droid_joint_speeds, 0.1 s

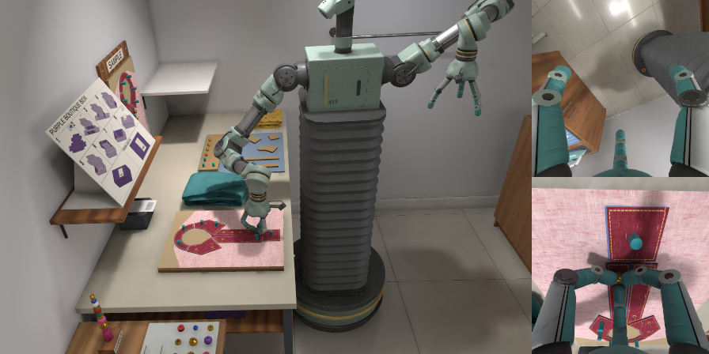R joints 13 44 -24 110 87 -128 108, 380 -355 38, 0 -9 -100, 85 -52 5, 9, tips 0 -14 131, 9 5 132, -12 6 132. L joints -4 127 24 125 -80 99 -78, 308 331 481, 0 0 -100, 0 -100 0, 142, tips 0 82 147, 71 -41 147, -71 -41 147. Torso joints 481. Base. Camera 1600 -279 1073, -84 -2 -55, 1 100 -5

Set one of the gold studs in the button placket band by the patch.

[-0.03, -0.03, 0.01, -0.05, -0.08, 0.06, -0.08, 1.00, 0.000, 0.000, 0.000, -0.010, 0.003, -0.002, 0.010, 0.002, -0.008, 0.00, 0.00, 0.00, 0.00, 0.00, 0.00, 0.00, 0.00, 0.000, 0.000, 0.000, 0.000, 0.000, 0.000, 0.000, 0.000, 0.000, 0.000, 0.000, 0.000, 0.00]
